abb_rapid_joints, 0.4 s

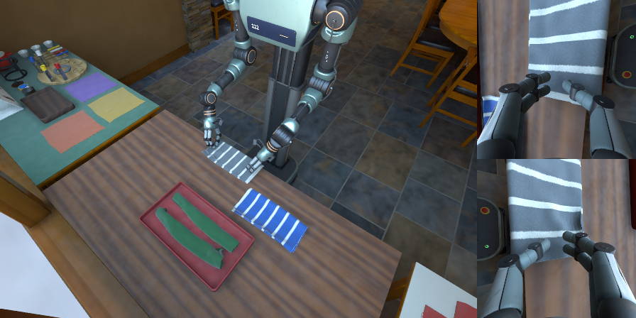R joints -14 -6 92 25 -57 -18, 409 -99 806, 37 44 -82, 91 0 42, 19, tips 0 -18 145, 12 17 146, -12 17 146. L joints -16 -2 95 22 -57 -14, 407 145 806, 39 -34 -85, -91 0 -41, 18, tips 0 18 146, 12 -17 147, -12 -17 147. Torso joints 861. Base. Camera 976 508 1724, -49 -38 -78, -62 79 0
T_ROB_R: MoveAbsJ [-14.5,-6.2,92.0,25.2,-57.3,-18.4], vmax, fine, tool0;
T_ROB_R: g_MoveTo 18.8;
T_ROB_R: Set_thumb [0.0,-18.5,145.4];
T_ROB_R: Set_index [11.5,17.4,146.4];
T_ROB_R: Set_middle [-11.5,17.4,146.4];
T_ROB_L: MoveAbsJ [-15.9,-2.3,95.2,22.0,-57.3,-13.6], vmax, fine, tool0;
T_ROB_L: g_MoveTo 18.1;
T_ROB_L: Set_thumb [0.0,18.1,145.7];
T_ROB_L: Set_index [11.5,-17.2,146.9];
T_ROB_L: Set_middle [-11.5,-17.1,146.5];
Set_torso [861.2];
Set_base [0.0,0.0,0.0];

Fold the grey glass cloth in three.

T_ROB_R: MoveAbsJ [-16.6,-6.3,93.3,25.3,-56.9,-19.0], vmax, fine, tool0;
T_ROB_R: g_MoveTo 25.9;
T_ROB_R: Set_thumb [0.0,-25.3,147.4];
T_ROB_R: Set_index [11.5,18.1,146.5];
T_ROB_R: Set_middle [-11.5,17.2,146.5];
T_ROB_L: MoveAbsJ [-17.7,-2.5,96.2,21.9,-56.8,-14.0], vmax, fine, tool0;
T_ROB_L: g_MoveTo 25.0;
T_ROB_L: Set_thumb [0.0,24.7,147.1];
T_ROB_L: Set_index [11.5,-17.5,146.9];
T_ROB_L: Set_middle [-11.5,-17.0,146.6];
